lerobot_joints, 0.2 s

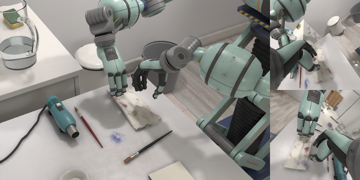R joints 65 20 -45 65 79 -85 -47, 636 -95 77, -4 -2 -100, 18 98 -3, 37, tips 15 21 124, 21 73 125, 4 73 125, -13 73 121. L joints 76 25 -77 93 78 -59 -19, 563 -24 82, 17 3 -98, -17 99 0, 36, tips 15 -21 124, 21 -72 125, 4 -72 125, -12 -73 122. Torso joints 276. Camera 1090 647 786, -44 -63 -64, -84 54 5
{"right_j1.pos": 64.5, "right_j2.pos": 19.7, "right_j3.pos": -45.2, "right_j4.pos": 65.0, "right_j5.pos": 79.0, "right_j6.pos": -85.5, "right_j7.pos": -46.7, "right_grip.pos": 39, "right_thumb_x.pos": 15.1, "right_thumb_y.pos": 20.6, "right_thumb_z.pos": 123.9, "right_index_x.pos": 20.9, "right_index_y.pos": 72.6, "right_index_z.pos": 125.4, "right_middle_x.pos": 3.9, "right_middle_y.pos": 72.6, "right_middle_z.pos": 124.9, "right_ring_x.pos": -12.8, "right_ring_y.pos": 73.2, "right_ring_z.pos": 121.4, "left_j1.pos": 75.5, "left_j2.pos": 25.0, "left_j3.pos": -77.0, "left_j4.pos": 92.8, "left_j5.pos": 77.9, "left_j6.pos": -59.0, "left_j7.pos": -18.8, "left_grip.pos": 38, "left_thumb_x.pos": 15.1, "left_thumb_y.pos": -21.0, "left_thumb_z.pos": 124.4, "left_index_x.pos": 20.9, "left_index_y.pos": -72.2, "left_index_z.pos": 125.1, "left_middle_x.pos": 4.0, "left_middle_y.pos": -72.4, "left_middle_z.pos": 125.2, "left_ring_x.pos": -12.4, "left_ring_y.pos": -73.1, "left_ring_z.pos": 121.7, "t1.pos": 275.9}

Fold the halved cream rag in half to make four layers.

{"right_j1.pos": 64.0, "right_j2.pos": 16.5, "right_j3.pos": -46.0, "right_j4.pos": 62.0, "right_j5.pos": 80.5, "right_j6.pos": -85.4, "right_j7.pos": -55.0, "right_grip.pos": 39, "right_thumb_x.pos": 15.0, "right_thumb_y.pos": 20.7, "right_thumb_z.pos": 123.9, "right_index_x.pos": 20.9, "right_index_y.pos": 73.3, "right_index_z.pos": 125.3, "right_middle_x.pos": 3.8, "right_middle_y.pos": 73.4, "right_middle_z.pos": 125.5, "right_ring_x.pos": -12.8, "right_ring_y.pos": 72.5, "right_ring_z.pos": 122.1, "left_j1.pos": 74.2, "left_j2.pos": 21.1, "left_j3.pos": -77.6, "left_j4.pos": 88.0, "left_j5.pos": 80.6, "left_j6.pos": -56.9, "left_j7.pos": -29.7, "left_grip.pos": 38, "left_thumb_x.pos": 14.9, "left_thumb_y.pos": -20.6, "left_thumb_z.pos": 124.5, "left_index_x.pos": 20.9, "left_index_y.pos": -72.2, "left_index_z.pos": 125.1, "left_middle_x.pos": 4.0, "left_middle_y.pos": -72.4, "left_middle_z.pos": 125.2, "left_ring_x.pos": -13.1, "left_ring_y.pos": -73.0, "left_ring_z.pos": 122.1, "t1.pos": 275.0}
